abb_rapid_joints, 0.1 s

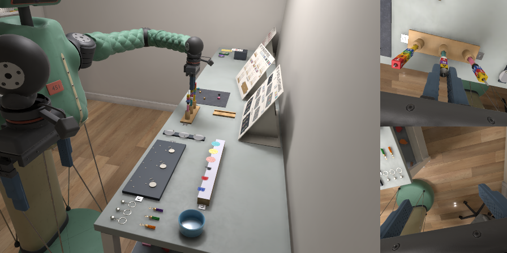R joints 19 109 -6 123 112 -91 30, 508 -538 1191, 0 0 -100, 0 -100 0, 110. L joints 68 82 -63 128 -90 96 44, 562 447 1020, 0 0 -100, -1 -100 0, 13. Torso joints 655. Base. Camera 834 -859 1526, -18 86 -48, 97 23 4
T_ROB_R: MoveAbsJ [18.5,108.7,-5.7,123.5,112.3,-91.1,29.7], vmax, fine, tool0;
T_ROB_R: g_MoveTo 110.0;
T_ROB_L: MoveAbsJ [68.1,81.5,-63.1,127.5,-89.7,96.1,44.5], vmax, fine, tool0;
T_ROB_L: g_MoveTo 13.3;
Set_torso [654.6];
Set_base [0.0,0.0,0.0];

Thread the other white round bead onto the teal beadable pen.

T_ROB_L: g_MoveTo 8.7;
